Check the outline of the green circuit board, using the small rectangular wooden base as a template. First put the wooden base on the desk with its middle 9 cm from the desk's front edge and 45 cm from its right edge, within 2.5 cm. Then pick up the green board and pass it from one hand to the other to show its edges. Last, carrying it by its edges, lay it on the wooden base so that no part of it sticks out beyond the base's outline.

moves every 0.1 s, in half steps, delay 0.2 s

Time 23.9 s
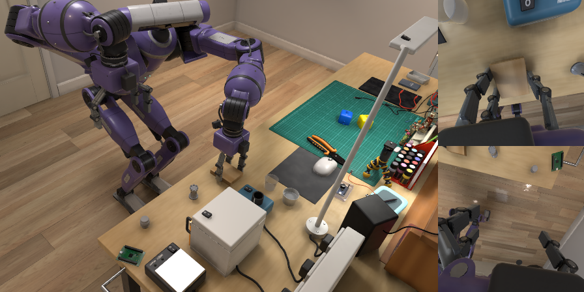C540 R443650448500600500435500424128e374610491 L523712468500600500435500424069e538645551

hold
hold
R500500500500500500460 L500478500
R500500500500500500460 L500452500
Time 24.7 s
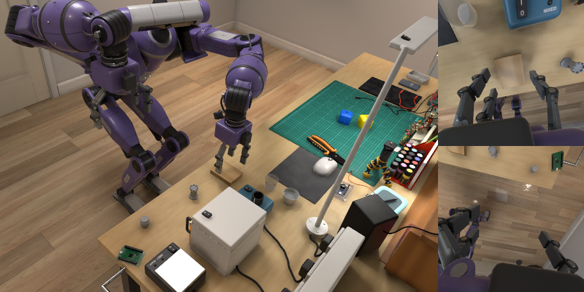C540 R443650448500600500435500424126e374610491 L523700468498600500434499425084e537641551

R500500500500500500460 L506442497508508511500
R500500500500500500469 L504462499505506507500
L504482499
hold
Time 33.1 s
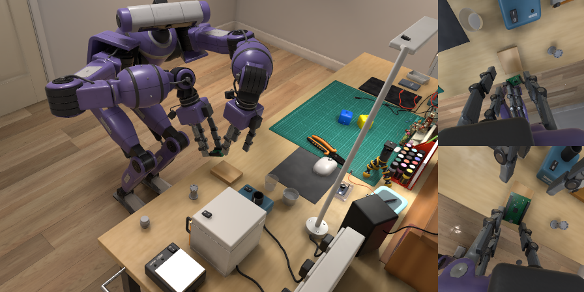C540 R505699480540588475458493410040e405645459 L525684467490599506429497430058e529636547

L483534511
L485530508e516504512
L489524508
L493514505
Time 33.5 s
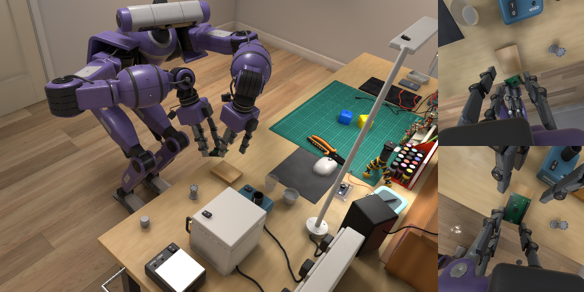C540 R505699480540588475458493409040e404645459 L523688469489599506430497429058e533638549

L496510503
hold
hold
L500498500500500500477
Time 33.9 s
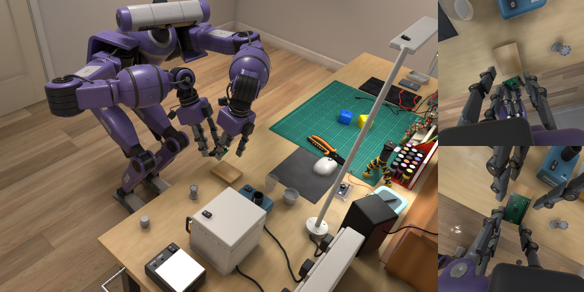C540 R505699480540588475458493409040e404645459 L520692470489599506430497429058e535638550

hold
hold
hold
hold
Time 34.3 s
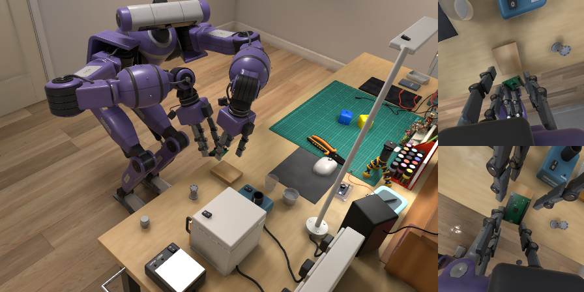C540 R505699480540588475458493409040e404645459 L520692470489599506430497429058e535638550

hold
R500500500500502500500
L500500500500500500492
hold
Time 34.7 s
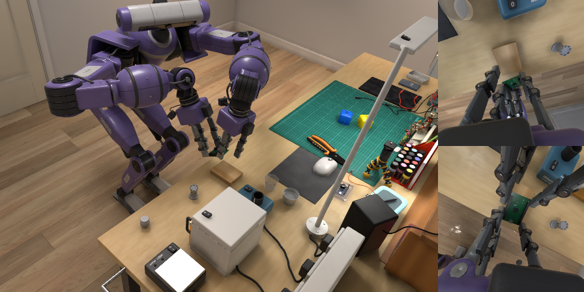C540 R505699480540588475458493409040e404645459 L520692470489599506430497429040e535638550

hold
R500500500500500500516
hold
hold
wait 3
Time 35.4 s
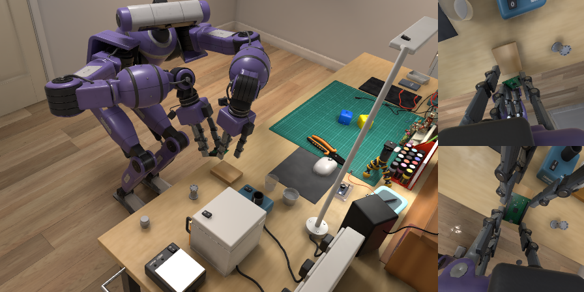C540 R505699480540588475458493409040e404645459 L520692470489599506429497429040e535638550

hold
hold
R493492505
R478480514
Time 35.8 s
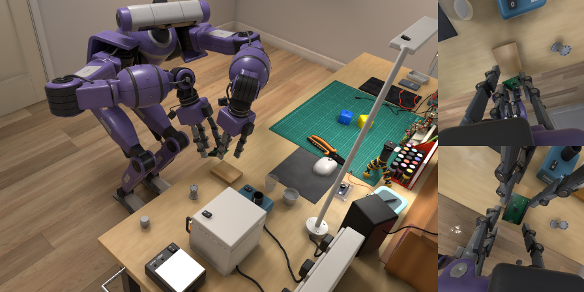C540 R505699480540588475458493410056e404645459 L520692470489599506430497429040e535638550

R460466506 L500500500
R447456486
R447456458
R455462430
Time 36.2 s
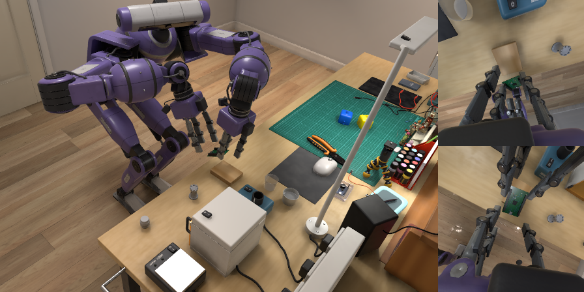C540 R499693481540588475458493410056e400643461 L520692470489599506430497429040e535638550

R461470415
R462472411
R464472410
R464472412
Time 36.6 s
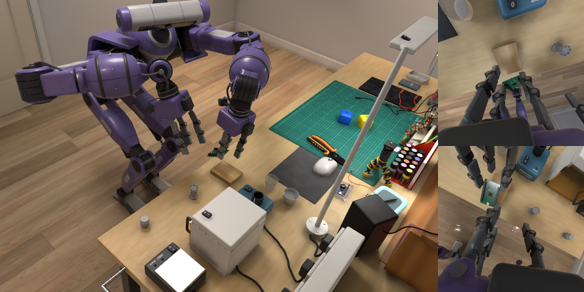C540 R489685466540588475458493409056e383641467 L520692470489599506430497429040e535638550

R464472414
R465472416
R469476430
R478484449
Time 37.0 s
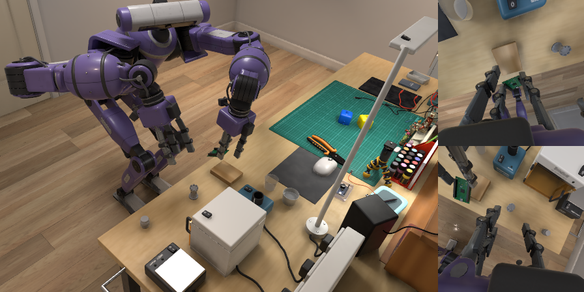C540 R480679447540588475458494409056e374640471 L520692470489599506430497429040e535638550

R487490470
R496496488
R500498498
R500500500
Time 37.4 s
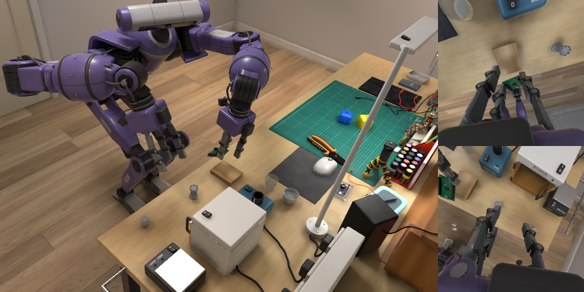C540 R476676437540588475458494409056e372640473 L520692470489599506430497429040e535638550

hold
L505506493500504500500
L518516483500510498500
L526526474499514496500
L528532469499518496500
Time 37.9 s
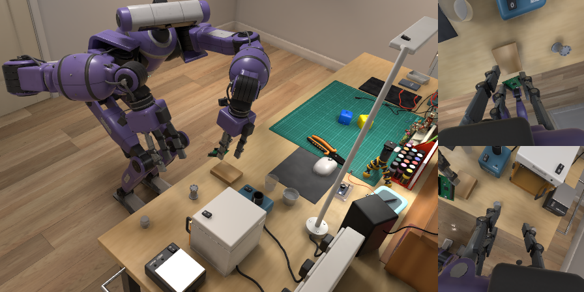C540 R476676437540588475458493410056e372640473 L521693470489599506429497430040e534639550

L524532472497516494500
L517532479495510491500
L512532488493504491500
L511530492493502491500
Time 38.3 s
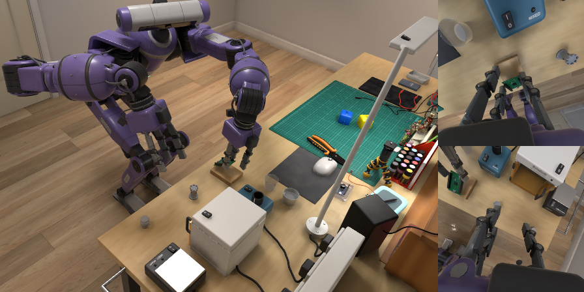C540 R476676437539588475458493410056e372640473 L526699464492599507421498439040e528644544

L507526495493500493500
L503518495495500495500
L502512498495500497500
hold
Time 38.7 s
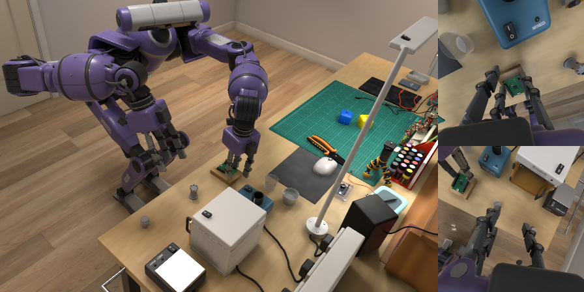C540 R476676437540588475458493410056e372640473 L529706462499600502420500441040e530646545

hold
hold
L500502500502500500516
hold
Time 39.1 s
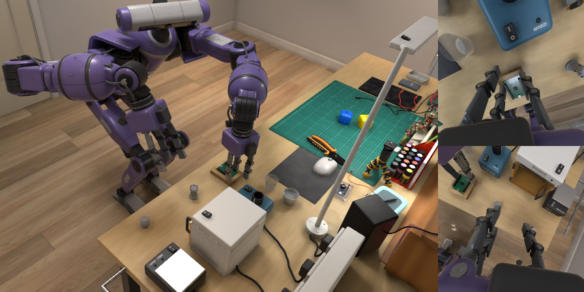C540 R476676437540588475458493410056e372640473 L529707461500600500420500440040e532646546

hold
hold
hold
hold
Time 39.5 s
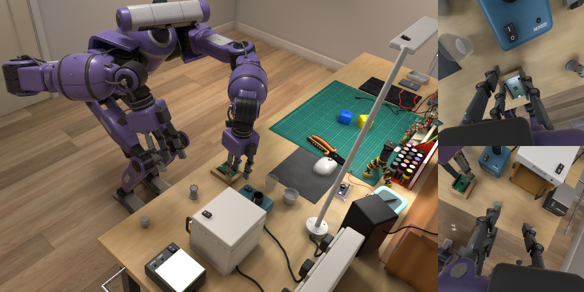C540 R476676437540588475458493410056e372640473 L529707461500600501420500440040e531646545

L498496500
L500476500
L501454504
L506436523
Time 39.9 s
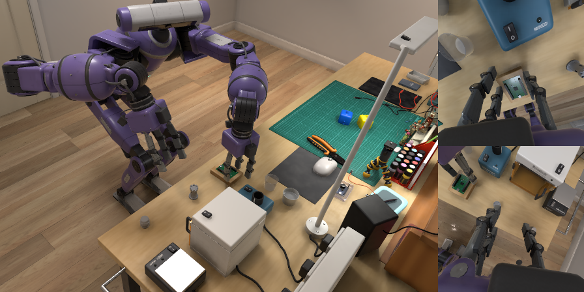C540 R476676437540588475458493410056e372640473 L529707461500600501420500440056e531646545

L514430548
L521442572
L524460587500500500500e568456585
L527468595e566466589
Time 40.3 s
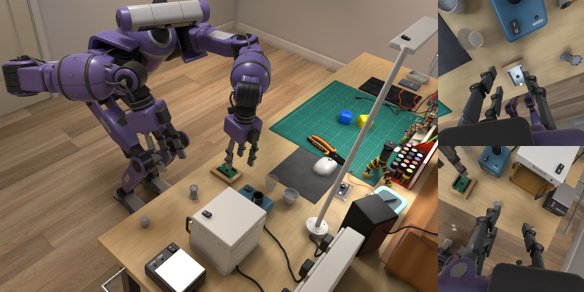C540 R476676437540588475458493410056e372640473 L530694467500600501420501441056e535639550

L527466595e558476586
L526470591e548478586
L523472585
L519478568
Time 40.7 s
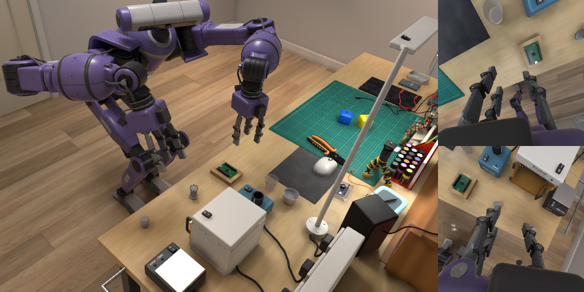C540 R476676437540588475458493410056e372640473 L536686486501600500420501440056e550631569

L513486547
L507494521
L503498506
L500500500
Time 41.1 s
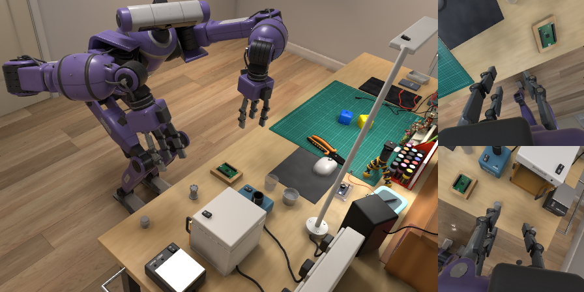C540 R476676437540588475458493410056e372640473 L540681501501600500420500441056e556628583

hold
hold
hold
hold
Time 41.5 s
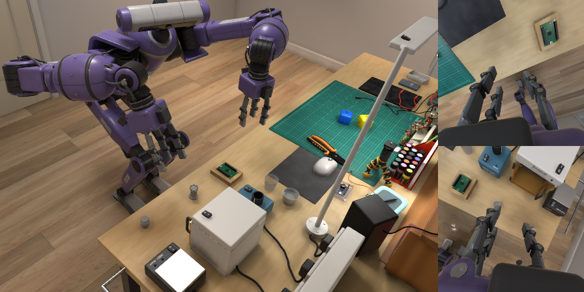C540 R476676437540588475458493410056e372640473 L540681502500600500420501440056e557628584

hold
hold
hold
hold
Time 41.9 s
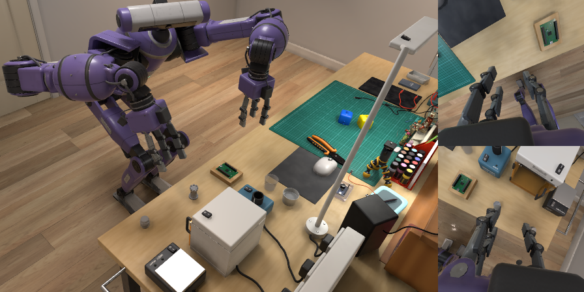C540 R476676437540588475458493410056e372640473 L540681502500600501420501440056e557628584

hold
hold
hold
hold
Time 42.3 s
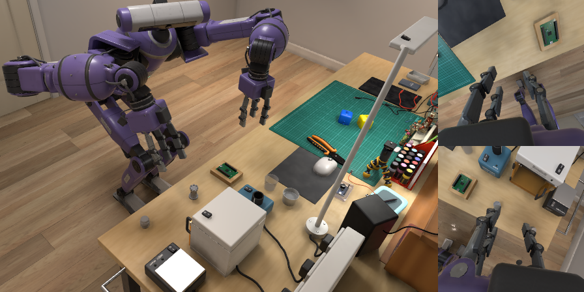C540 R476676437540588475458493410056e372640473 L540681502500600501420501440056e557628584

done
